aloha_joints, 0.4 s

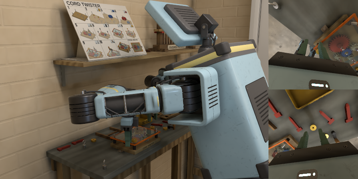R joints 111 39 -98 105 -94 82 -98, 480 -168 65, 0 0 -100, -26 -96 0, 36. L joints 106 47 -94 129 81 -86 113, 369 175 65, 0 0 -100, 50 -86 0, 36. Torso joints 438. Base. Camera -363 1039 540, 61 -76 -21, -78 -63 -1
[1.852, 0.815, -1.642, 2.253, 1.407, -1.503, 1.973, 0.32, 1.937, 0.673, -1.704, 1.836, -1.643, 1.428, -1.705, 0.32, 0.438, 0.000, 0.000, 0.000]

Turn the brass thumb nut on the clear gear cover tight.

[1.850, 0.731, -1.645, 2.258, 1.398, -1.508, 2.060, 0.33, 1.940, 0.675, -1.703, 1.840, -1.643, 1.430, -1.703, 0.32, 0.437, 0.000, 0.000, 0.000]
